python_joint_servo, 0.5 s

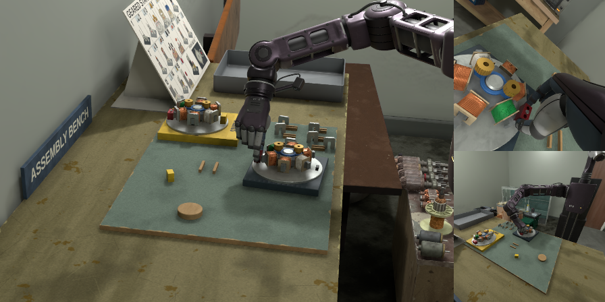R joints 86 60 -106 76 133 -65 -87, 482 -276 54, -2 1 -100, 4 100 1, 11, tips 13 23 104, 14 55 105, 6 37 53, -8 35 47, -18 35 43. Torso joints 673. Base. Camera 245 1136 734, 19 -88 -43, -97 -22 3
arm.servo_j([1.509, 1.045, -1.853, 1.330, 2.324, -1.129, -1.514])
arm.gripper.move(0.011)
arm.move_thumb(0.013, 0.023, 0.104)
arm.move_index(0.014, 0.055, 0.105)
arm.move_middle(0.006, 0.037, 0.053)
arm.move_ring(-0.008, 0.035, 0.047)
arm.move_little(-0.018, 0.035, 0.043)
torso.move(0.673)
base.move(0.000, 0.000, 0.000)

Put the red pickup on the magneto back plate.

arm.servo_j([1.498, 1.041, -1.848, 1.323, 2.323, -1.128, -1.519])
arm.gripper.move(0.000)
arm.move_thumb(0.016, 0.043, 0.098)
arm.move_index(0.016, 0.036, 0.098)
arm.move_ring(-0.009, 0.036, 0.047)
